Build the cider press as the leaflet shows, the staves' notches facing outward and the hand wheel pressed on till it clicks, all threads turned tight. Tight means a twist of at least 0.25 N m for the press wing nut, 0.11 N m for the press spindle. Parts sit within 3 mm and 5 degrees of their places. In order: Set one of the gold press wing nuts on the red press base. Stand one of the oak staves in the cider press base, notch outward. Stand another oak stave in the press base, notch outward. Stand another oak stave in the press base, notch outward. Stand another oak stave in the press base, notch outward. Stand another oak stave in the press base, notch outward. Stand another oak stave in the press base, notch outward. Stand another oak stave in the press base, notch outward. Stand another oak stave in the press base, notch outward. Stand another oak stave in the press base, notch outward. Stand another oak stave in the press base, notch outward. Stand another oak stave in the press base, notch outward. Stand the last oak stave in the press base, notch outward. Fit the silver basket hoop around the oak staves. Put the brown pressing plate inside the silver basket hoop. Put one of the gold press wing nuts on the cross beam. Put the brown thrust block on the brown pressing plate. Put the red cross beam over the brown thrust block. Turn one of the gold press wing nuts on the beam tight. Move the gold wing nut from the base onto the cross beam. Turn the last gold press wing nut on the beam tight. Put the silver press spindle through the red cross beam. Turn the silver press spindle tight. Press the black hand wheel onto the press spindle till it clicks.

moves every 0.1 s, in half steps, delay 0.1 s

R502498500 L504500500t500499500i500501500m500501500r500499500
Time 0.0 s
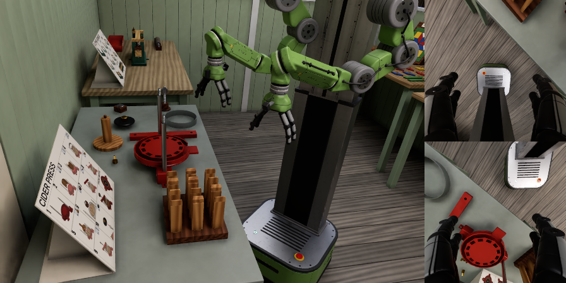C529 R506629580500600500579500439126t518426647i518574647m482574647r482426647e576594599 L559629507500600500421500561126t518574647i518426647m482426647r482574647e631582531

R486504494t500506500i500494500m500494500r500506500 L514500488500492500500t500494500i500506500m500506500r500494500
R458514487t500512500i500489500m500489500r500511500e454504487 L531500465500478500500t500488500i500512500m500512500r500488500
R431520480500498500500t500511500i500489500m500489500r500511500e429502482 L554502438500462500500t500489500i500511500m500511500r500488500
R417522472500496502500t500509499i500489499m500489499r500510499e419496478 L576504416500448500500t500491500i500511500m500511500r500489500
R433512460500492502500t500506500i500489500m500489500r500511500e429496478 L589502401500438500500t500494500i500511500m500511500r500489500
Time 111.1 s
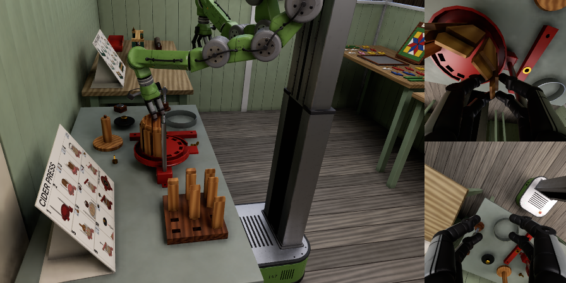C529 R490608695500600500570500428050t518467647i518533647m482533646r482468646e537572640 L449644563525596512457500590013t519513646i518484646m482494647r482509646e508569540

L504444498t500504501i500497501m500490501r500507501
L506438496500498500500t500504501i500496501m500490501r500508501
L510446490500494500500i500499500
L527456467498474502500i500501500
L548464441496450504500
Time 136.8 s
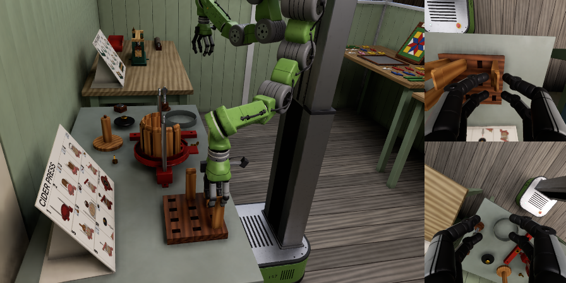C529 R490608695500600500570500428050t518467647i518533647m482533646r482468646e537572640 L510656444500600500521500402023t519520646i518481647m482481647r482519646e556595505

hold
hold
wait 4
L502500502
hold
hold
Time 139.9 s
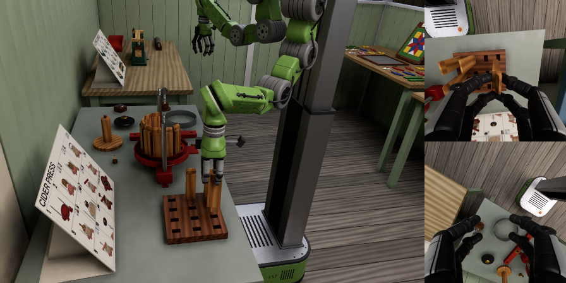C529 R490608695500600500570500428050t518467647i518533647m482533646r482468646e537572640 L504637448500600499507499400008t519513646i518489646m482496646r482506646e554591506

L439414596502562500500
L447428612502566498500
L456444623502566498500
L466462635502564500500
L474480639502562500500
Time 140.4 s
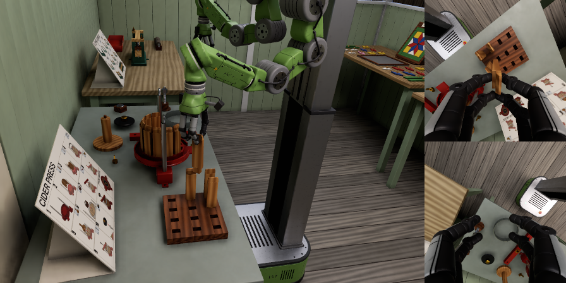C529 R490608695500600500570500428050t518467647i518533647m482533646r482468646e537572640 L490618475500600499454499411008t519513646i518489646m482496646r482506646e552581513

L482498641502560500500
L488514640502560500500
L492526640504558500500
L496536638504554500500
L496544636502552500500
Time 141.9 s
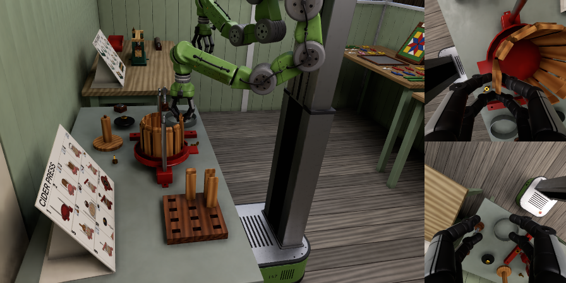C529 R490608695500600500570500428050t518467647i518533647m482533646r482468646e537572640 L476638549501600500400501505008t519513646i518489646m482496646r482506646e550589532

hold
L502498500
hold
hold
hold
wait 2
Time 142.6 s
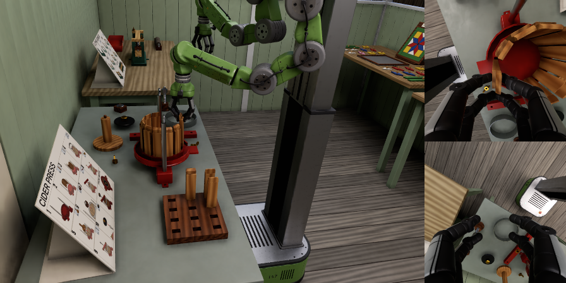C529 R490608695500600500570500428050t518467647i518533647m482533646r482468646e537572640 L476638549500600500400500505008t519513646i518489646m482496646r482506646e550589532

hold
L504498496
hold
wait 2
L502500498
L500502494500502500500
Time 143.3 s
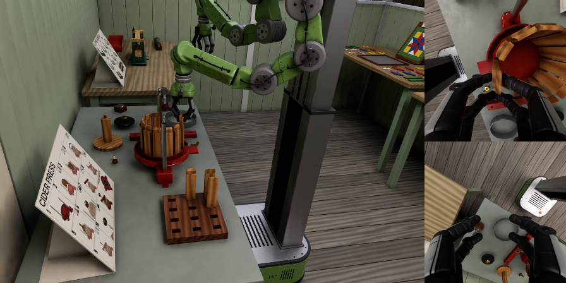C529 R490608695500600500570500428050t518467647i518533647m482533646r482468646e537572640 L476638549500600500400500505008t519513646i518489646m482496646r482506646e550589531

L498502490
L498502490500502500500
L498502492500502502500
L500504496
L502506498
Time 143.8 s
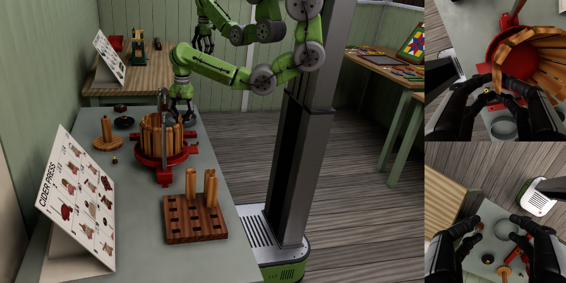C529 R490608695500600500570500428050t518467647i518533647m482533646r482468646e537572640 L475639547500600500400500507008t519513646i518489646m482496646r482506646e549589531

L502508498
L502508498
L502510498
L502510498
L502510498
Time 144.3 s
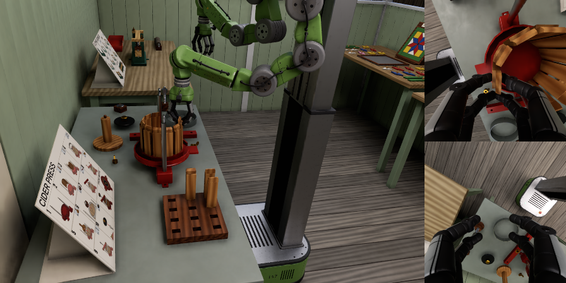C529 R490608695500600500570500428050t518467647i518533647m482533646r482468646e537572640 L475642547500600500400500507008t519513646i518489646m482496646r482506646e550590531

L502508500
L502510500
L502510498
L504508498
L504506498
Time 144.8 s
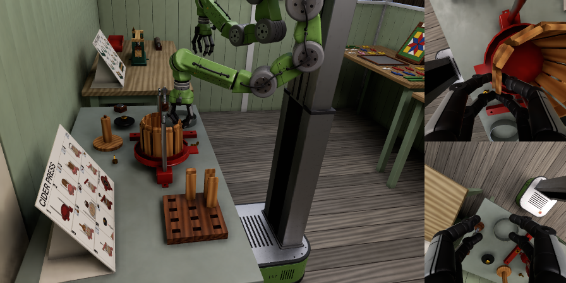C529 R490608695500600500570500428050t518467647i518533647m482533646r482468646e537572640 L475644547500600500400500507008t519513646i518489646m482496646r482506646e550591531

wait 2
Lt500487495i500518492m500518491r500483491
L502500498t500496498i500506497m500506497r500494497
L502498498t500501500i500499500m500499500r500501500
Lt500501500i500499500m500499500r500501500
L502496498t500502500i500499500m500499500r500501500
L502492500t500502500i500498500m500498500r500502500
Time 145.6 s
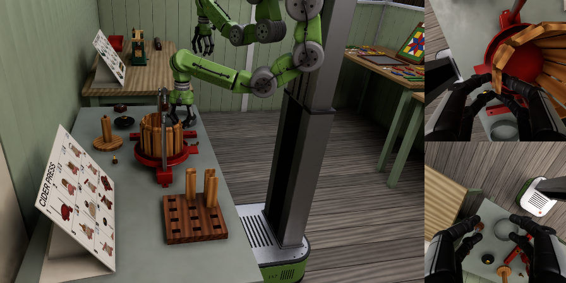C529 R490608695500600500570500428050t518467647i518533647m482533646r482468646e537572640 L475645547500600500400500507012t519515646i518487646m482494647r482508646e550591531

L502468500t500506500i500495500m500493500r500507500
L504442498i500495500m500488500r500510500
L504436496500498500500t500503500
L508448488500492498500t500499500
L515466460500470498500
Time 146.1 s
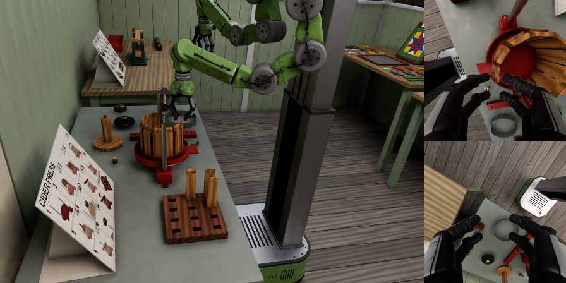C529 R490608695500600500570500428050t518467647i518533647m482533646r482468646e537572640 L475634547500600500400500506023t519521646i518482646m482483647r482517646e550588531

L528486425502444500500r500501500
L539506393502420500500
L546518373500404498500
L548526364500396498500
L548530362498394498500
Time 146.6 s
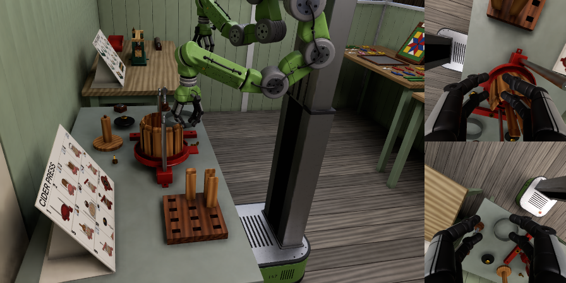C529 R490608695500600500570500428050t518467647i518533647m482533646r482468646e537572640 L483633523500600501415501447022t519519646i518482646m482481647r482519646e557589526

L550532364498394498500
L550532366498394498500
L552532374498398500500
L553532386498408500500
L543532415498430498500
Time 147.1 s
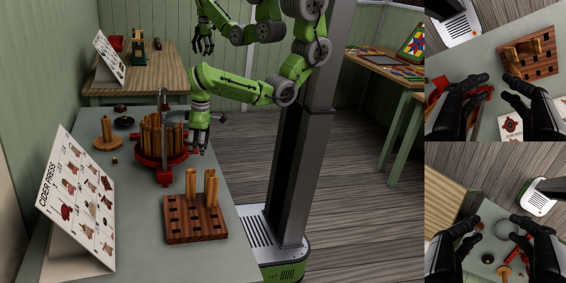C529 R490608695500600500570500428050t518467647i518533647m482533646r482468646e537572640 L496642490499600501491501400022t519519646i518482646m482481647r482519646e563595523

L532536445498452498500
L517546473496476500500
L506554492498492500500
L502552500
L502544502
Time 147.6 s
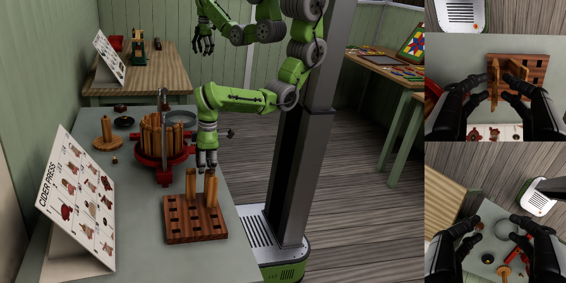C529 R490608695500600500570500428050t518467647i518533647m482533646r482468646e537572640 L501653480500600501520501402022t519519646i518481646m482481647r482519646e565599522

L502526500
L502510500
hold
hold
hold
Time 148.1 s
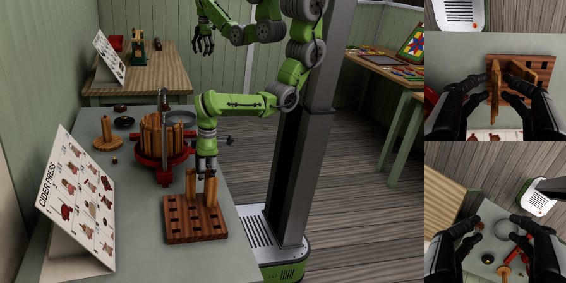C529 R490608695500600500570500428050t518467647i518533647m482533646r482468646e537572640 L501658480500600501520501402022t519519646i518481646m482481647r482519646e565601522

hold
L504496498t500498500i500502500m500503500r500498500
Lt500496500i500504500m500505500r500495500
Lt500496500m500505500
Lt500496500i500504500m500505500r500495500
Lt500496500i500504500m500505500r500495500
Lt500496500i500504500m500505500r500495500
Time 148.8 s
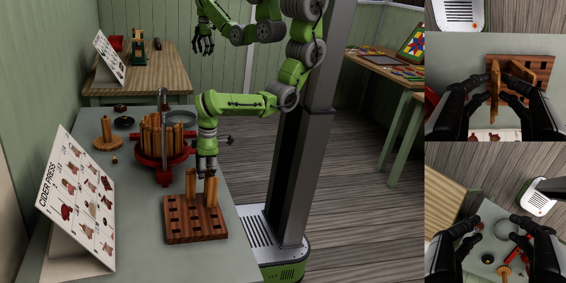C529 R490608695500600500570500428050t518467647i518533647m482533646r482468646e537572640 L501658480500600500520501402014t519515646i518485646m482486647r482514647e566601522

Lt500501500i500499500m500505500r500495500
Lm500505500r500495500
Lm500505500r500495500
Lt500496499i500505498m500504498r500496498
Lt500490496i500515494m500512493r500488493
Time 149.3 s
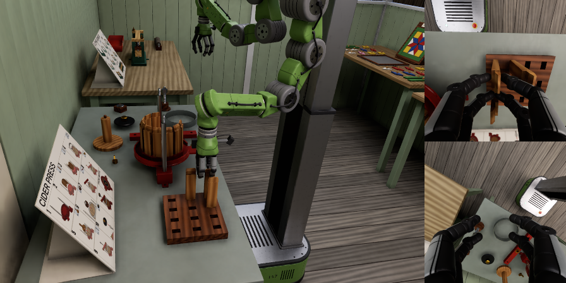C529 R490608695500600500570500428050t518467647i518533647m482533646r482468646e537572640 L501658480500600501520501402014t519515646i518485647m482493647r482507647e566601522

Lt500484493i500523490m500521488r500480488
L502494500t500483492i500524488m500522487r500478487
L502474500i500523489r500479488
L500454502
L498442506500502500500
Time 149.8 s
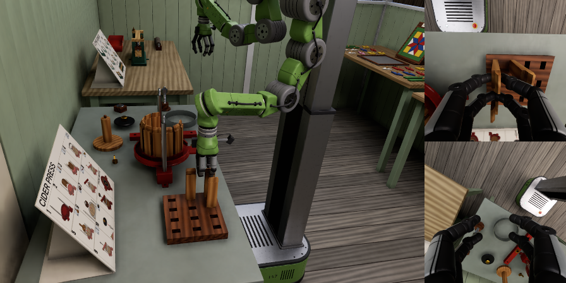C529 R490608695500600500570500428050t518467647i518533647m482533646r482468646e537572640 L501656480500600500520500402008t519512646i518488646m482495645r482505645e566600522

L490440516500508500500
L475446547500522500500
L460454579500536500500
L455460607500548498500
L458464623500554498500
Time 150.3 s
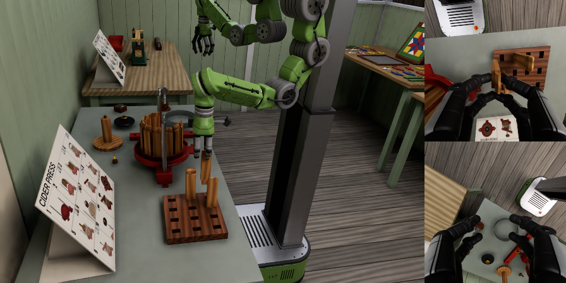C529 R490608695500600500570500428050t518467647i518533647m482533646r482468646e537572640 L496642489499600500506500400008t519512646i518488646m482495645r482505645e564597523

L466468631502554500500
L472472633502554500500
L476476635502554500500
L480480637502556500500
L480484637502556500500
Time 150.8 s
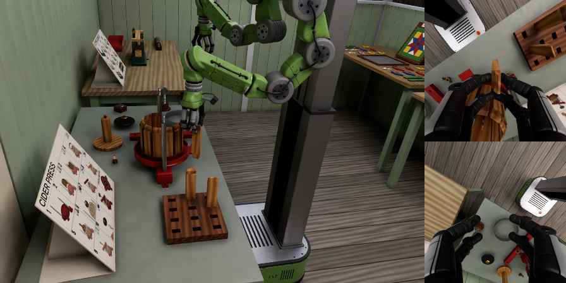C529 R490608695500600500570500428050t518467647i518533647m482533646r482468646e537572640 L487634522500600499460499408008t519512646i518488646m482495645r482505645e561593526

L478490635502556500500
L472500621502552500500
L465510601504550500500
L454520569504544502500
L451524537502536502500
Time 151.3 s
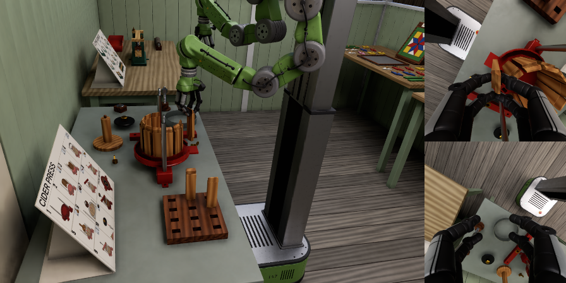C529 R490608695500600500570500428050t518467647i518533647m482533646r482468646e537572640 L480633554501600498423500437008t519512646i518488646m482495645r482505645e551591533

L458522509502526502500
L470516495502518502500
L486508490
hold
L502498498
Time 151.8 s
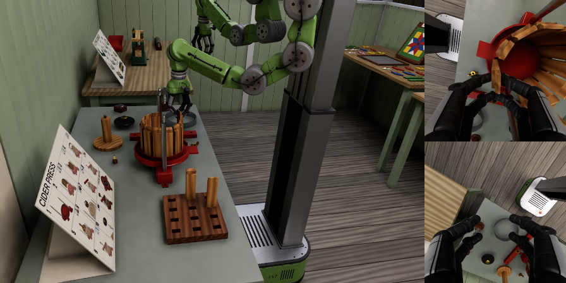C529 R490608695500600500570500428050t518467647i518533647m482533646r482468646e537572640 L471638558500600499411500455008t519512646i518488646m482495645r482505645e543591536

hold
hold
hold
hold
L502500496
L502500494500502500500
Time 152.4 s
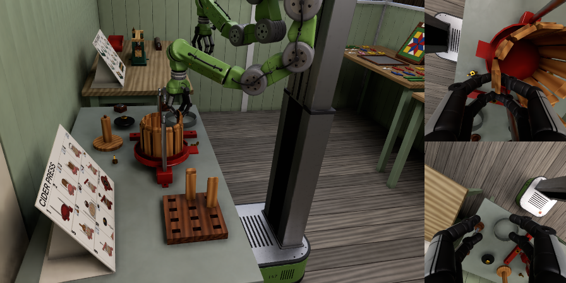C529 R490608695500600500570500428050t518467647i518533647m482533646r482468646e537572640 L471638558500600499411499455008t519512646i518488646m482495645r482505645e543591536

L504502492500504500500
L504502490
L502502492500502500500
L502504494
L502506498
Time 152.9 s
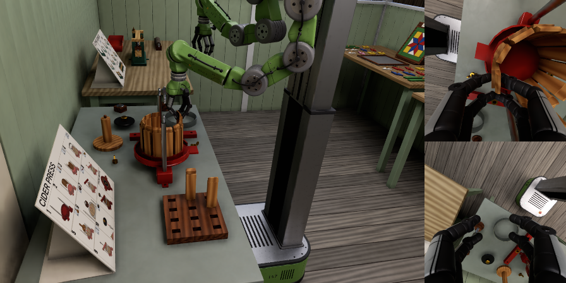C529 R490608695500600500570500428050t518467647i518533647m482533646r482468646e537572640 L471639557500600499410500457008t519512646i518488646m482495645r482505645e543591535

L502508498
L502508500
L502510498
L502508498
L502508498
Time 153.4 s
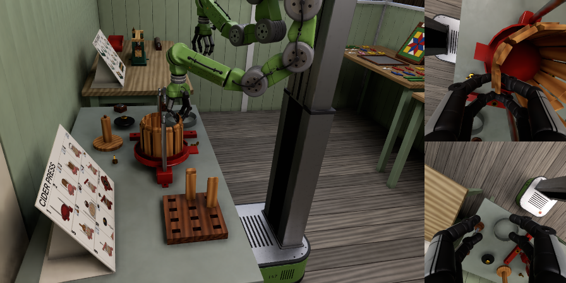C529 R490608695500600500570500428050t518467647i518533647m482533646r482468646e537572640 L471642557500600499410500457008t519512646i518488646m482495645r482505645e544592535

L502508500
L504510500
L504510498
L502510498
L502506498
